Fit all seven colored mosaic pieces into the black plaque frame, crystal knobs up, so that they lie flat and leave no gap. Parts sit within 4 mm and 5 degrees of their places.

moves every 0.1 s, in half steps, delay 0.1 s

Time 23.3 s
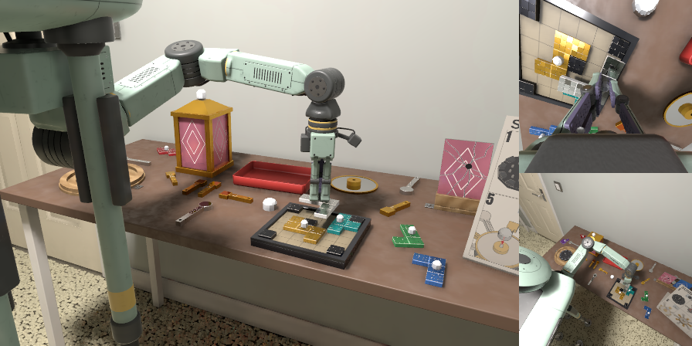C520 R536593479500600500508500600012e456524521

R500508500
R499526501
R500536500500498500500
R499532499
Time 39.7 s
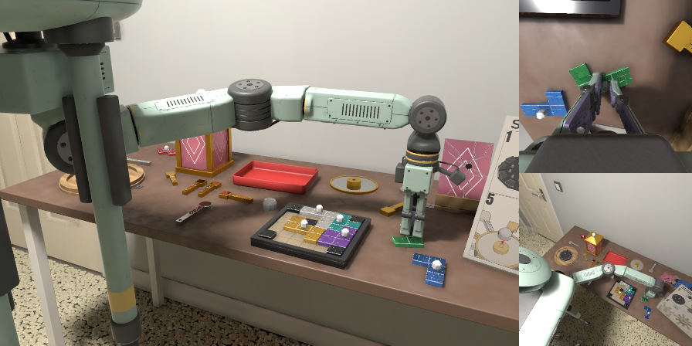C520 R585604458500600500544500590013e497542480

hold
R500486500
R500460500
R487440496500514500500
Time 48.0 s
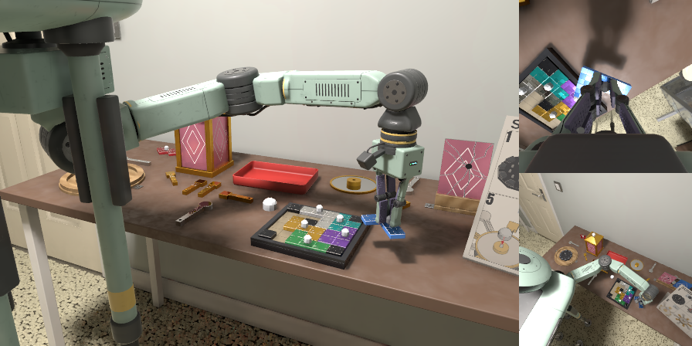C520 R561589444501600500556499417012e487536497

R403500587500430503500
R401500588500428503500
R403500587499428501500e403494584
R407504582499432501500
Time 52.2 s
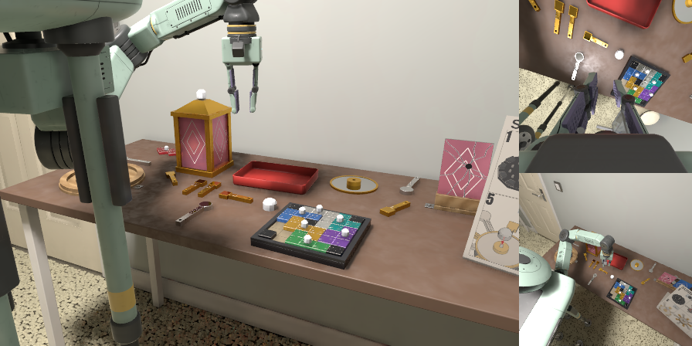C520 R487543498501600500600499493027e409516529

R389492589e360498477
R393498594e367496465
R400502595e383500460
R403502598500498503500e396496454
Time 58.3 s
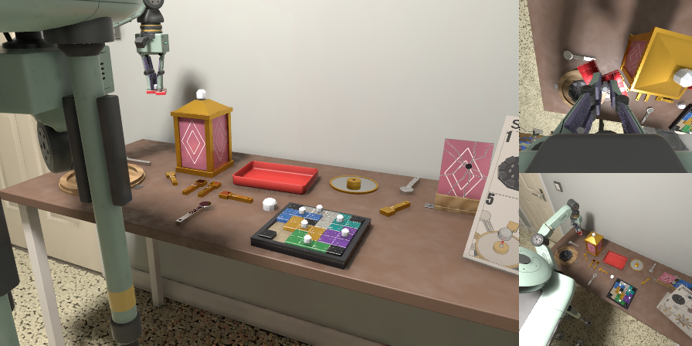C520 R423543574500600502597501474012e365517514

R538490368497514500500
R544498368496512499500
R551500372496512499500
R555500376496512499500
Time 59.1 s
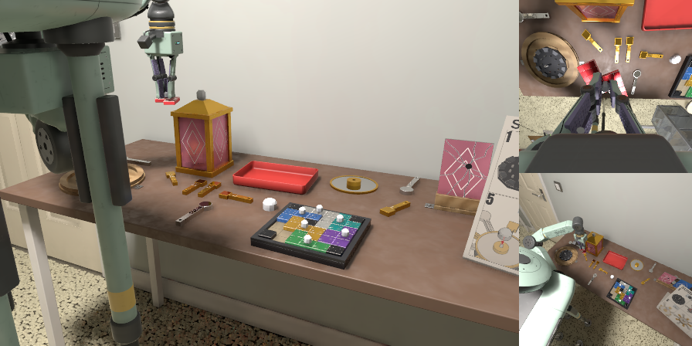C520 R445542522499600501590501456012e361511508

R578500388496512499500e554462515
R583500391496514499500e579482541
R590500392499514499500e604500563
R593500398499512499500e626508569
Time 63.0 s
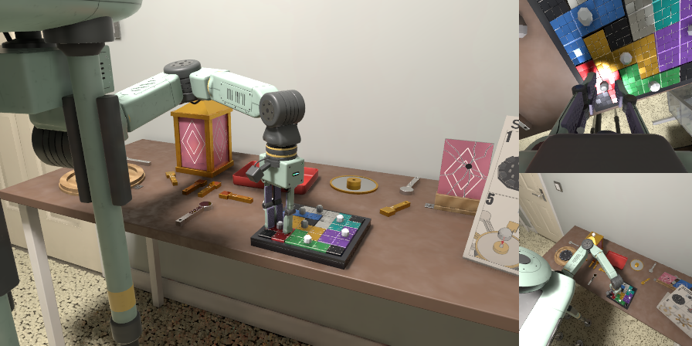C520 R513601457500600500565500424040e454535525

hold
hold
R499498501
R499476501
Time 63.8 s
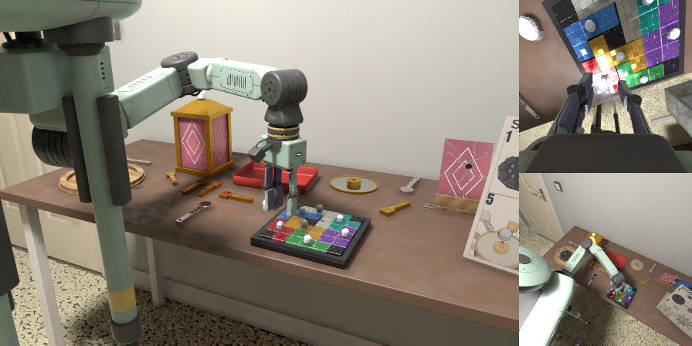C520 R516586457500600500565500424041e454528523

R542384498
R535400496
R525430497
R514464500
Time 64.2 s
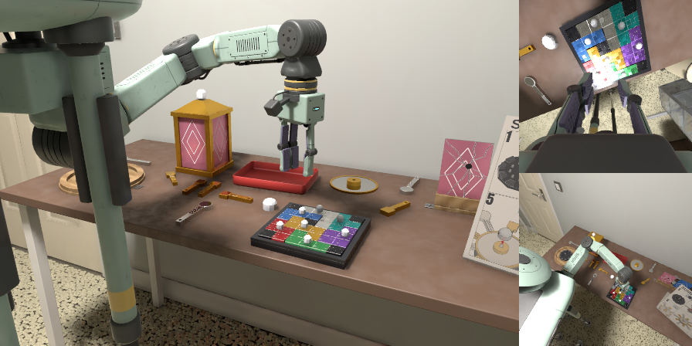C520 R523565457500600500565500424041e458519518

hold
hold
hold
hold
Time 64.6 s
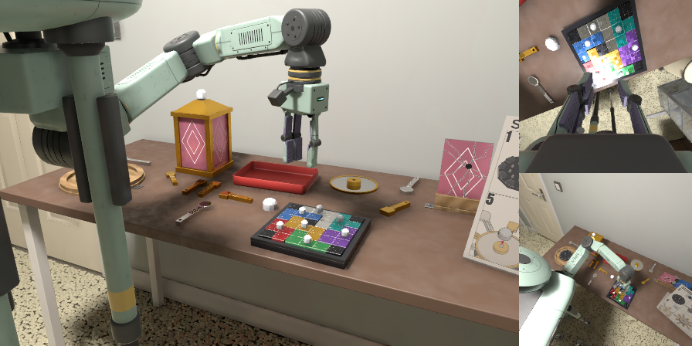C520 R523564457500600500565500424041e458519517

hold
hold
hold
hold
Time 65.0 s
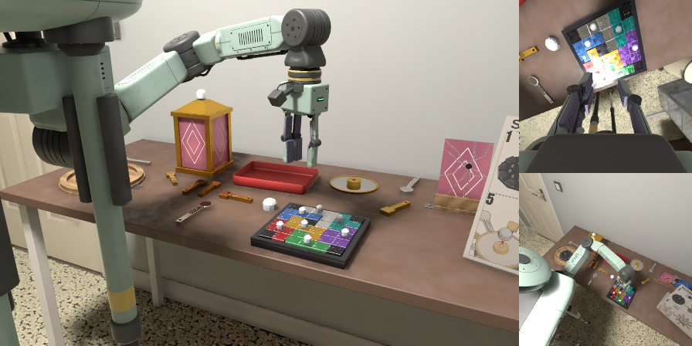C520 R523564457500600500565500424041e458519517

hold
hold
hold
hold
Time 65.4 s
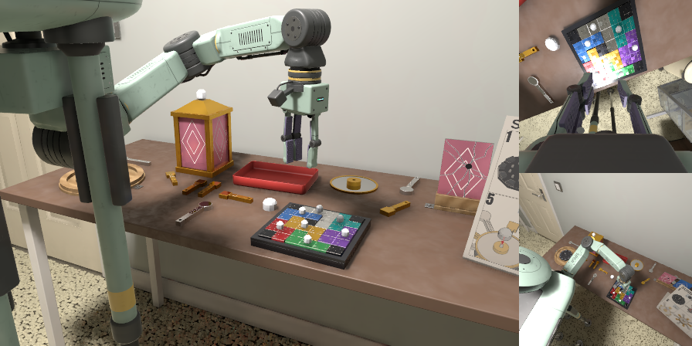C520 R523564457500600500565500424041e458519517

done
